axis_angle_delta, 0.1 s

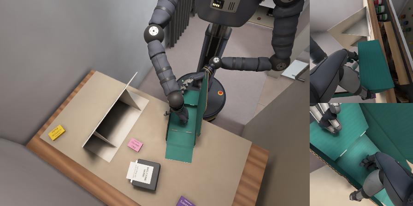R 570 -52 867, 19 -42 -89, -34 82 -46, 80, tips 14 -7 123, 21 86 126, 4 91 125, -13 91 122, -28 93 108. L 418 -7 902, 86 19 -47, -33 92 -23, 96, tips 15 10 123, 21 -97 126, 4 -106 125, -13 -107 122, -28 -104 102. Base. Camera 946 64 1782, -40 -24 -89, -41 91 -7

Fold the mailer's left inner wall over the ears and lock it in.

right position: 0.0 -0.5 -1.4; rotation: -0.99 0.08 -0.07 1.1; gripper: 8.4; thumb: 0.1 0.4 0.1; index: 0.0 0.9 -0.1; middle: 0.0 0.5 0.1; ring: 0.0 0.0 0.0; little: 0.0 0.0 0.1
left position: -0.6 -0.1 -1.1; rotation: 0.12 0.29 0.95 4.7; gripper: 8.1; thumb: 0.0 -0.2 0.1; index: 0.8 0.5 0.1; middle: -0.1 0.0 0.0; ring: 0.0 -0.1 0.0; little: 0.0 0.0 0.0
base: 0.0 0.0 0.0
